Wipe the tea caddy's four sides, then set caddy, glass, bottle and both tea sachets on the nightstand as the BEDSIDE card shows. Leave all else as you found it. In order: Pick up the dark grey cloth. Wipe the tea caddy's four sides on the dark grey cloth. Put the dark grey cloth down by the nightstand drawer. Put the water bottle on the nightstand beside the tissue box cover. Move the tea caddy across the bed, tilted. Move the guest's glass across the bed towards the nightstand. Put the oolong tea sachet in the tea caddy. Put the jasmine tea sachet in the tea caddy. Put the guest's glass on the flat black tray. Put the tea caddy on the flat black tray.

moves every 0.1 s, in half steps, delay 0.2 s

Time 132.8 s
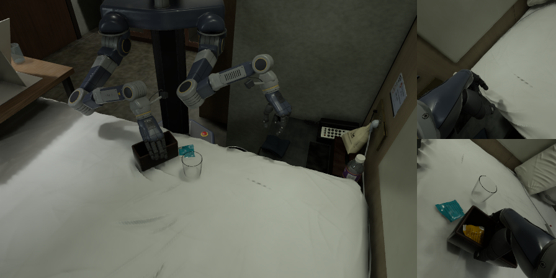C543 R452696444498600502555503416078t516501625i521599626m504589626r488591622l472596607e371674490 L560671444490599490430500572023t515480624i515426625m506457574r490460566l479461560e484658482

R500492502e498496498
hold
Rr500504500
hold
Le516522503
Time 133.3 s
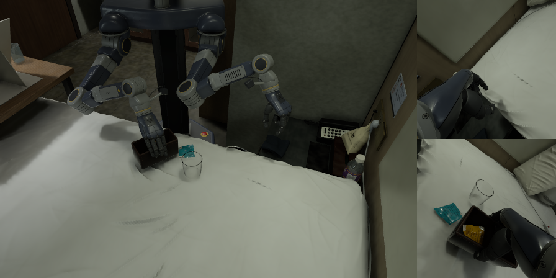C543 R452692443498600502555503416078t516501625i521599626m504589626r488590622l473596607e371672489 L560671445490599490430500572023t515480624i515426625m506457574r490460566l479461560e484658482

Rt501542496r500496500 Le531548509
Le541554511
Le542550513
Rr500504499 Le538540512
hold
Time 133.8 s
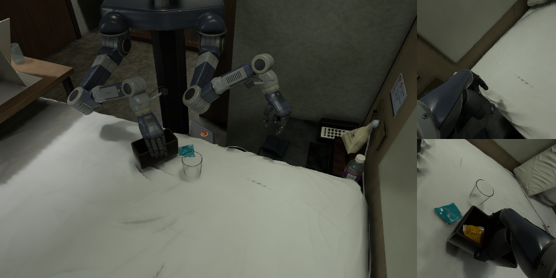C543 R452692443498600502555503416078t516501625i521599626m504589626r488590622l473596607e371672489 L560671445490599491430500572023t515480624i515426625m506457574r490460566l479461560e489666484

hold
Rr500499500
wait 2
R496486520500502500500r500501500
R493478540500504500500
R506480559500512500500
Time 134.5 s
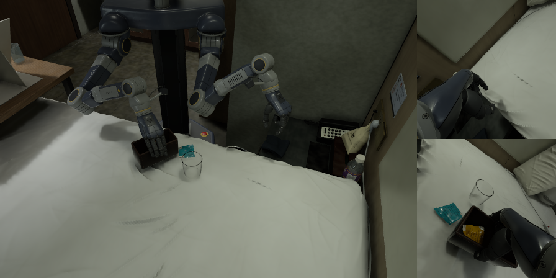C543 R452692443498600502555503416078t515501625i521599626m504589626r488593621l473596607e371672489 L560671445490599490430500572023t515480624i515426625m506457574r490460566l479461560e494671485

R521490572504522501500i499483503r500499500l501498501
R527502573505524503500e536500485
R525512563503522503500e533502489
R515524536e518512500
R505534513t500541496m500493500r500501500e500518510
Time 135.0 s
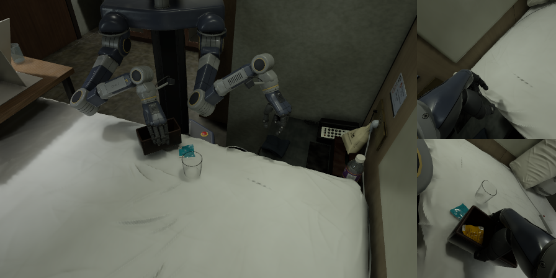C543 R455689459498600504542505410078t516502625i521599626m504590626r488593621l473596606e375672487 L560671445490599490430500572023t515480624i515426625m506457574r490460566l479461560e494671485

R500532498502500500500
R502522492
R509510479
R515504468r500499500
R519504459
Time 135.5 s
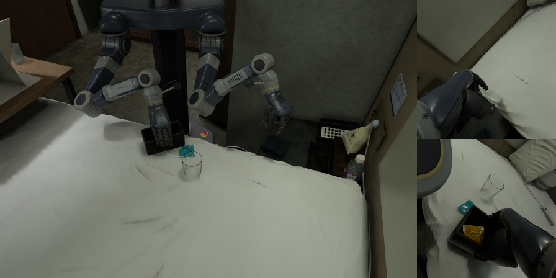C543 R457696462498600506537506407078t515501625i521599626m504589626r488594621l473596606e377676489 L560671445490599490430500572023t515480624i515426625m506457574r490460566l479461560e494671485

R517504459
R517504459
R517504459r500501500
R516504463e515486489
R516504467e515486489 L498498502
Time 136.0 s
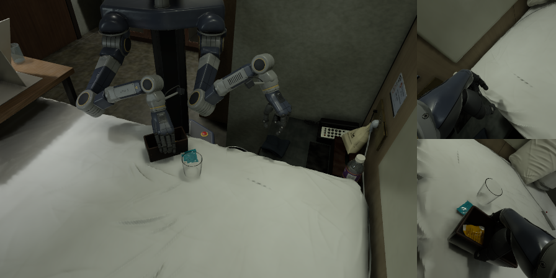C543 R461696452497600506537506407078t515501625i521599626m504589626r488593621l473596606e381673486 L560671445490599490430500572023t515480624i515426625m506457574r490460566l479461560e494671485

R512504472e512492492 L485500501
R509502477i500484502r500499500e510494494 L469502499
R509502479 L439504499
R509502479 L410506499
R508498483 L390508498
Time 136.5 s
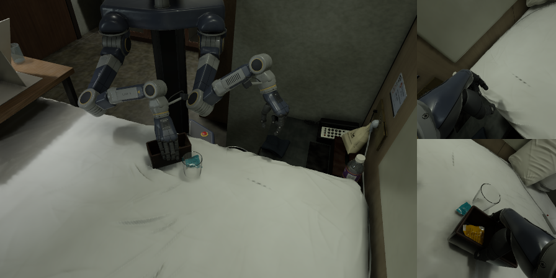C543 R465696444497600506537506407078t515501625i521599626m504589626r488593621l473596606e384670483 L557671445490599490430500572023t515480624i515426625m506457574r490460566l479461560e492672486

R507494487r500501500l500497501 L382510499
R505488489 L382510499500502502500
R504482493 L384512497500506502500
R503482495r500499500l500500501 L393518495497518505500
R503486495 L404522491496528509500
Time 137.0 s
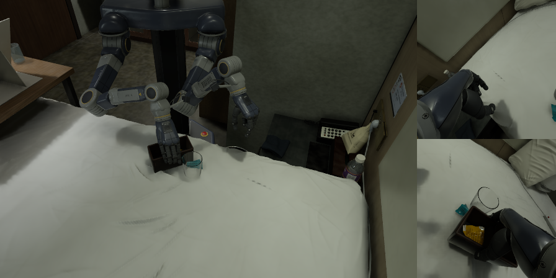C543 R467695439497600506537507407078t514501625i522600626m504589626r488593621l473595607e387668482 L528674444490599490431501572023t515480624i515426625m506457574r490460566l479461560e475681498

L419526488495536511500
Rt502542496r500501500l500496502 L429528487493540513500
L449522489494534511500
L469514493494522507500e493504513
Rr500499500 L484506497497510503500
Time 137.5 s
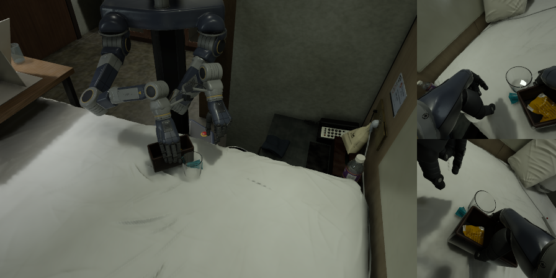C543 R467693437497600506537506407078t515501625i522600626m504589626r488593621l473597606e388667481 L503680442480597490452499588023t515480624i515426625m506457574r490460566l479461560e468687509

hold
hold
Rr500501500l501497501
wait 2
R502492500i499483503r500499500l500501500
R502490498t502542495l499500500
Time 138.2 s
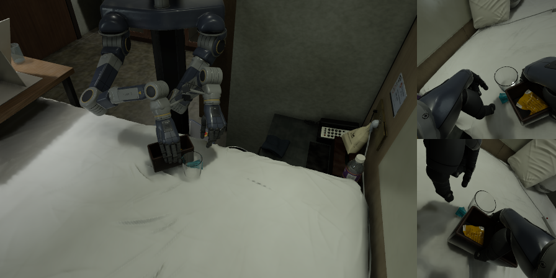C543 R467693437498600506537506407078t515501625i522600626m504589626r488593621l473596607e388667481 L498682440476597490461500592023t515480624i515426625m506457574r490460566l479461560e467687511

R500488498
R500486498r500501500l500496502
R500484498
R502486500
Rr500499500
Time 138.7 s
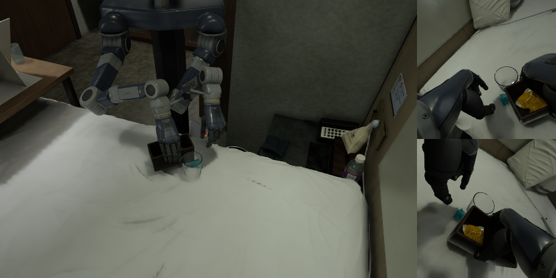C543 R468691437498600506537506407078t516501625i521600626m504589626r488593621l472596606e389665480 L498682440476597490461500592023t515480624i515426625m506457574r490460566l479461560e467687511

R500496502
hold
Rr500501500l501497501
R499498504
R494500519498504500500 L504500501498502502500
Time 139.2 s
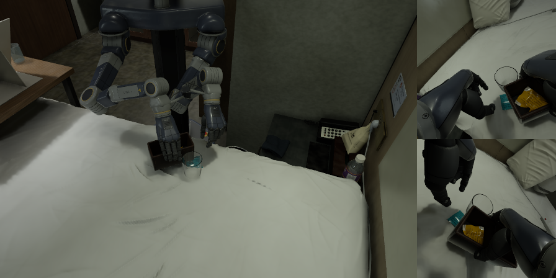C543 R468689437498600506537506407078t516501625i521600626m504589626r488593621l472596607e389665480 L498682440476597490461500592023t515480624i515426625m506457574r490460566l479461560e467687511

R488502538498506500500i500484503r500499500l500501500 L510502500498504502500
R484504554498508500500e482514508 L519502498499506504500
R483506558498508500500 L524504495499506506500
R486514546498506500500t501541496r500501500l500496502 L524504495496506507500
R490522535498504500500 L521504496497506505500
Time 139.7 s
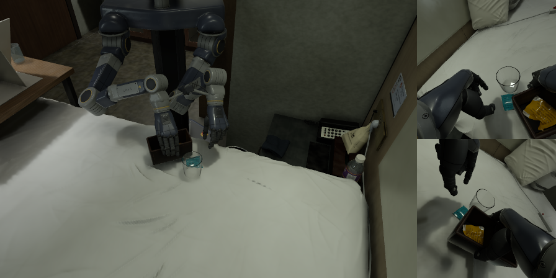C543 R465690445499600504533505406078t515502625i521600626m504590626r488593621l473597606e386667481 L501683440473596490464500593023t515480624i515426625m506457574r490460566l479461560e468687510

R494526519496502499500 L515504497497504503500
R499524506r500499500 L508502500
R504516493 L504500501500500502500
R506506481
R509502477r500501500
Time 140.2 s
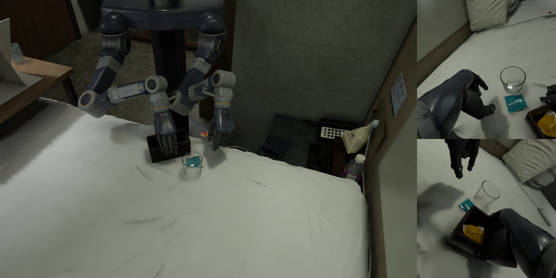C543 R464696451499600502531502405078t515502625i521600626m504589626r488593621l473596606e383673485 L505684439469595489468500595023t515480624i515426625m506457574r490460566l479461560e471687507

R509502475 L498500500
R509502477 L494498501
R506502481t500542495r500499500l501497501 L492498500
R505502485e501492496 L490498498
R505502485 L488500497
